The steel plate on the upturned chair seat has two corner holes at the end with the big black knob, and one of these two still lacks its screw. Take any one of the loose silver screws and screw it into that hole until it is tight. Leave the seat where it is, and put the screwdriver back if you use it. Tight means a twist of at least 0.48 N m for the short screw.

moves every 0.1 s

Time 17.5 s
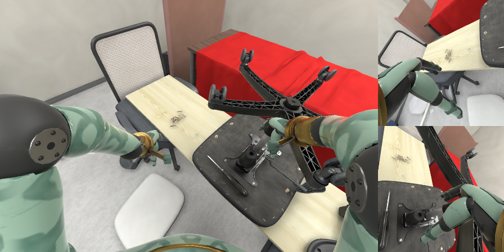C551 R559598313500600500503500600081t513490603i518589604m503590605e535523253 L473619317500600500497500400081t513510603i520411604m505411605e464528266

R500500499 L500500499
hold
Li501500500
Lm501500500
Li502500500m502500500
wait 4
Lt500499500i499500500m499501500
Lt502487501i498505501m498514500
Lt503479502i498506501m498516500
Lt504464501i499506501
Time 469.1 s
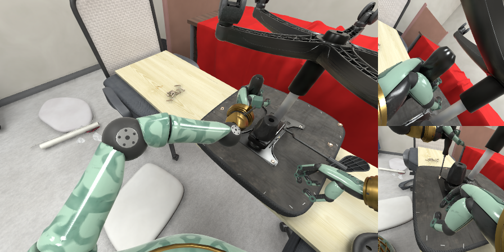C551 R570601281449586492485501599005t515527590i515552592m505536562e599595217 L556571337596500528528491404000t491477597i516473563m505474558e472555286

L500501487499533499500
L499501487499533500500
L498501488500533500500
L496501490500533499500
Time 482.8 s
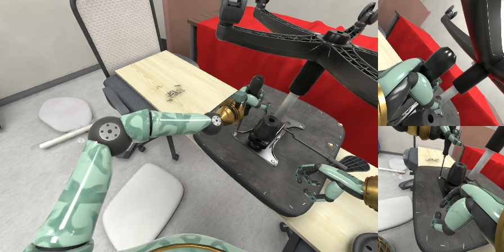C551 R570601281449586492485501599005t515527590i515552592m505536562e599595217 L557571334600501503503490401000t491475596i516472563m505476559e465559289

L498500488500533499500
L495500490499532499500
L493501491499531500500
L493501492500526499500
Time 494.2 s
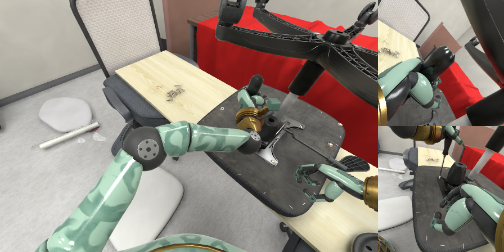C551 R570601281449586492485501599005t515527590i515552592m505536562e599595217 L554571340582500557557490419000t492474596i516471561m505472559e482557281

Li501498495
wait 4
L499499499
hold
L499500499
hold
hold
L500500497500507499500
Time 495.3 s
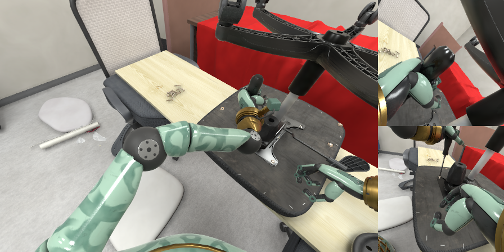C551 R570601281449586492485501599005t515527590i515552592m505536562e599595217 L555571341582500557557491418000t492474596i517471561m505472559e482557281

L501500495500515499500
L501500493500523500500
L502501490500529500500
L501501488500532499500
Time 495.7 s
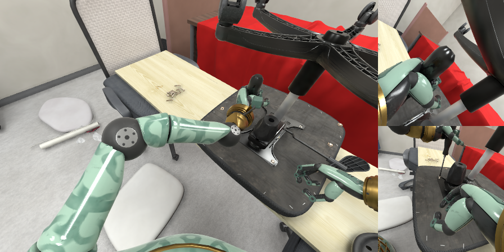C551 R570601281449586492485501599005t515527590i515552592m505536562e599595217 L556571337596500528528491404000t492474596i517471561m505472559e472556286

L500501488500533499500
L499501488500534499500
L498500488500534500500
L496501490500532500500
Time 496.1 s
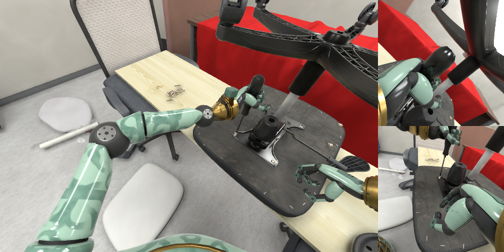C551 R570601281449586492485501599005t515527590i515552592m505536562e599595217 L557571330597501478478490403000t492474596i517471561m505472559e461568291

L493501492499531500500
L493501492499526499500
L495501492500519498500
L497501494500510499500
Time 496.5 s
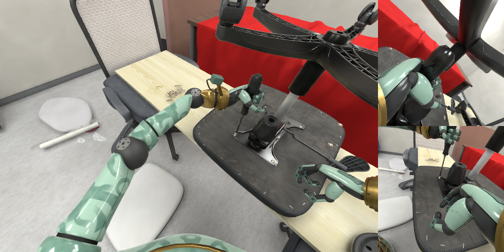C551 R570601281449586492485501599005t515527590i515552592m505536562e599595217 L554571327582501443444490418000t492474596i517471560m505472559e470577290

L498501496
L499501497499501499500
hold
hold
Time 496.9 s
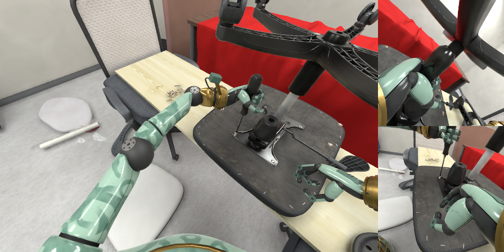C551 R570601281449586492485501599005t515527590i515552592m505536562e599595217 L554571326580501441441490420000t492474596i517471560m505472559e472576290

L500501498i500502505m500501507
Li500502506m500499510
Li500501506m500497512
Li500500507m500496512
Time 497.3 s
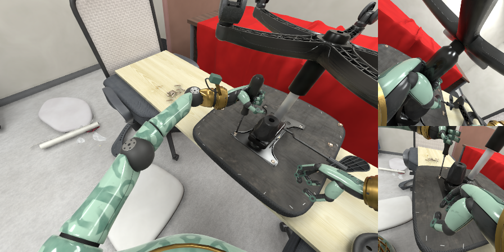C551 R570601281449586492485501599005t515527590i515552592m505536562e599595217 L554572326580501440441490420000t492474596i517473567m505471569e472576289

Li500501506m500501506
Li500501505m500503501
Lm500503497
Li499500500m500501497
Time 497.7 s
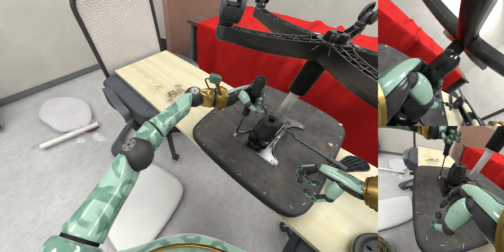C551 R570601281449586492485501599005t515527590i515552592m505536562e599595217 L554572326580500441441490420000t492474596i516474572m505473571e472576289

hold
Lm500499499
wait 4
L498500496
hold
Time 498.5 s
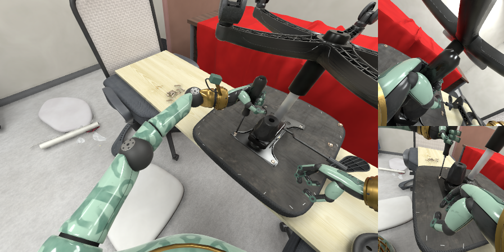C551 R570601281449586492485501599005t515527590i515552592m505536562e599595217 L554572326580500440441490420000t492474596i516474572m505472571e471577289

hold
hold
L500499501500491500500
L502499503500481500500
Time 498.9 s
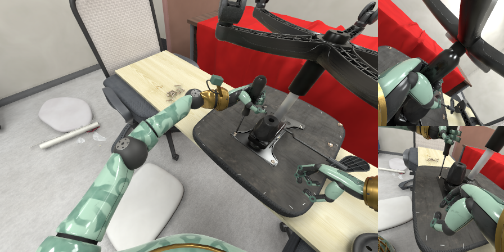C551 R570601281449586492485501599005t515527590i515552592m505536562e599595217 L554572326584500445445490417000t492474596i516474572m505472571e468577290

L502498505501473500500
L504497506500467500500
L503497507500463499500e510442490
L500498512501460499500
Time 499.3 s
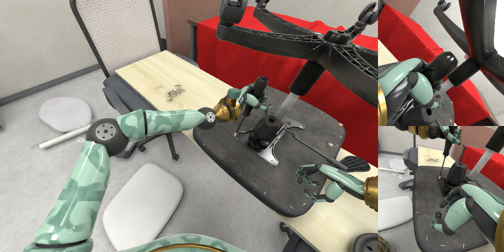C551 R570601281449586492485501599005t515527590i515552592m505536562e599595217 L557570331599500489489490401000t492474596i516474572m505472571e463561290

L497501515500458500500
L495500514501458500500e545488479
L495500510501465501500e537508488
L496501506499474501500e527518494
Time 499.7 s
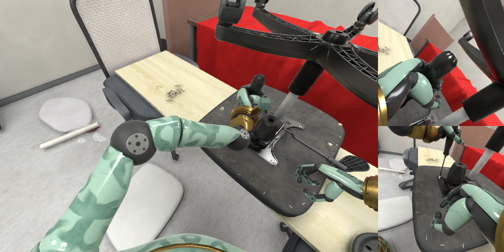C551 R570601281449586492485501599005t515527590i515552592m505536562e599595217 L555571340587500550550491414000t492474596i516474572m505472571e478554282

L497502502499485500500e517516497
hold
L499499498500499500500
L499499499
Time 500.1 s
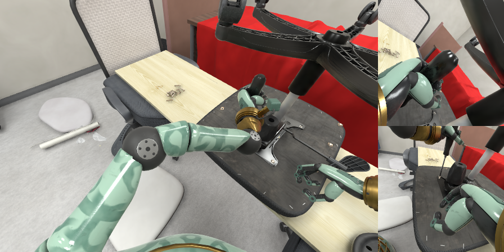C551 R570601281449586492485501599005t515527590i515552592m505536562e599595217 L554571340582500558557491419000t492474596i516474572m505472571e482557281

hold
hold
Li500500494m500500491
Lm500501490
Li500499494m500500491
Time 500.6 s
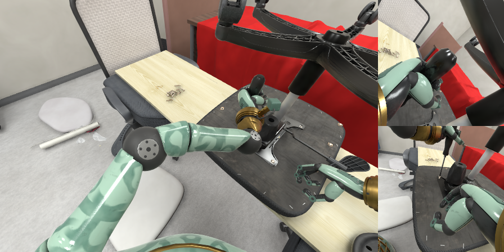C551 R570601281449586492485501599005t515527590i515552592m505536562e599595217 L554571340582500557557491419000t492474596i516474569m505472566e482557281

Li500498495m500499492
Li500498495m499498492
Li500498495m499498492
Li501498495
Li501498495m500498493
Li501498495
Li501498495
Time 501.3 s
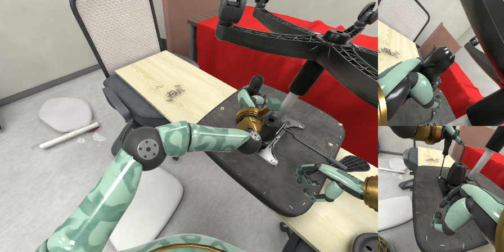C551 R570601281449586492485501599005t515527590i515552592m505536562e599595217 L554571340582500557557491418000t492474596i517471561m504472559e482557281

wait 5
L499499500
hold
hold
hold
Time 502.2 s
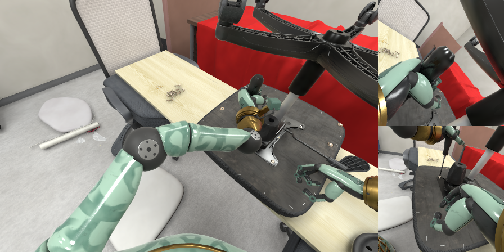C551 R570601281449586492485501599005t515527590i515552592m505536562e599595217 L555571341582501557557491418000t492474596i517471561m504472559e482557281

L500500497500507499500
L501500494500515499500
L501500492500523499500
L502501490500529500500
